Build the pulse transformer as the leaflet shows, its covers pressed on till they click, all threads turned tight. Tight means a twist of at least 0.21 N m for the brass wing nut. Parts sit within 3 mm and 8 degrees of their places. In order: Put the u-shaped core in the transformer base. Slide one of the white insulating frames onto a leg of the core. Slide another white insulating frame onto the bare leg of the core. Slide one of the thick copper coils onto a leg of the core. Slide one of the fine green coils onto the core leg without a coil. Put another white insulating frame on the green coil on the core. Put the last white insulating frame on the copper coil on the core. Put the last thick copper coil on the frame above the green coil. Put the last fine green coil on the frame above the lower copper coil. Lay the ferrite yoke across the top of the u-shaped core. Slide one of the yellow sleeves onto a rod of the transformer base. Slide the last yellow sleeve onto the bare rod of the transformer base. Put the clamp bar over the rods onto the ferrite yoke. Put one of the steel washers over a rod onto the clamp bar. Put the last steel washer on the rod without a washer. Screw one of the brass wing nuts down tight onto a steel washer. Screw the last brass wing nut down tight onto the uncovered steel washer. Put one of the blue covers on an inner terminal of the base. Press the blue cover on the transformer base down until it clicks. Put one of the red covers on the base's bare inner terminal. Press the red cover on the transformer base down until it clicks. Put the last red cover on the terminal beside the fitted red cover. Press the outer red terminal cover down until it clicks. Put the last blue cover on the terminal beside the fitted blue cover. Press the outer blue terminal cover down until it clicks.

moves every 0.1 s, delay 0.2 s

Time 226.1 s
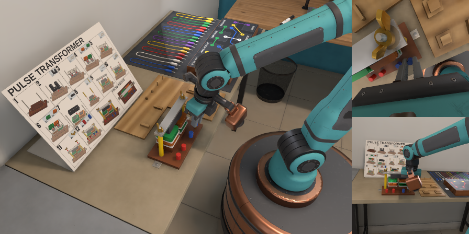C545 R516676416486598511564500577013

R501505500
R501504500
R501505500
R500507500
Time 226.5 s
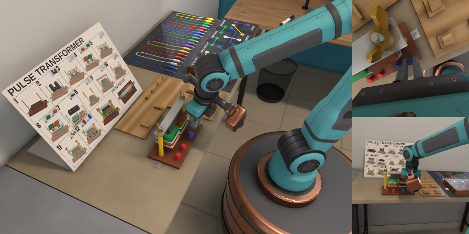C545 R516677416486598511564500577013

R500506500
R500504500
hold
hold
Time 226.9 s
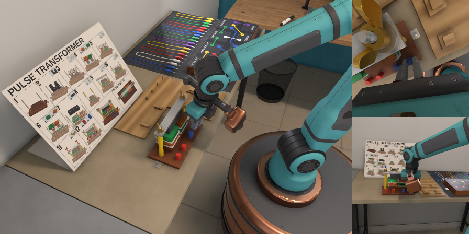C545 R516679416487598511564500577013

R501499500
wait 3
R501499500500500500510
R501499500500500500508
R500499500
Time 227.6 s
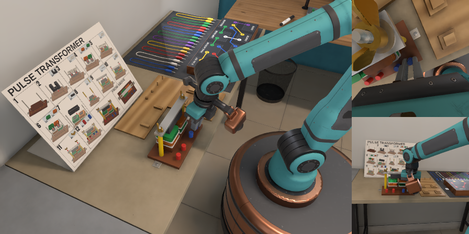C545 R516680416486598511564500577024

R500493500
R500486500
R501484502
R503487504
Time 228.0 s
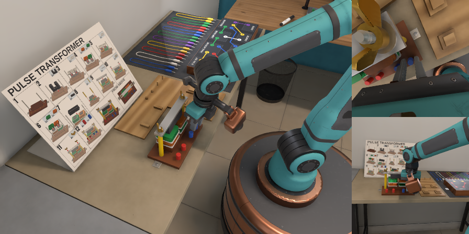C545 R516679416487598511564500577021

R504494508
R506498512
R505503511
R504508507
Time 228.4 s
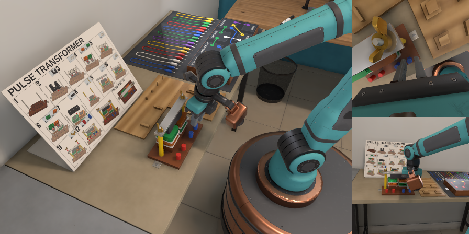C545 R517675417486598511564500577021

R502512503
R501514501
R501514501
hold
